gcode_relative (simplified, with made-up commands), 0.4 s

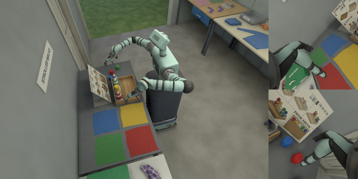R 540 -366 178, 0 1 -100, 100 2 0, 81, tips 13 -8 104, 18 86 105, 4 86 105. L 414 378 397, 0 0 -100, -100 0 0, 81, tips 13 10 103, 18 -89 104, 3 -90 105. Base. Camera 499 1064 1356, -10 -63 -77, -97 23 -7

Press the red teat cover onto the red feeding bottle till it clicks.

T1 G91 G1 X0.6 Y-20.4 Z-48.4
